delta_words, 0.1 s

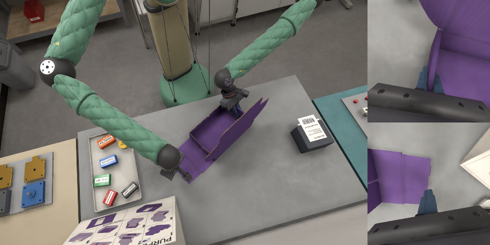R -109 894 180, 0 100 1, -47 1 -88, 0. L 194 923 453, 38 83 -41, -74 0 -68, 9. Base. Camera 1802, -7 91 41, 100 8 0

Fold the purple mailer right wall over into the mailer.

R left 11 down 28 near 15 tipnear 1 ccw 6 L right 2 down 6 near 1 tipnear 1 tipright 1 close 4 B500500500
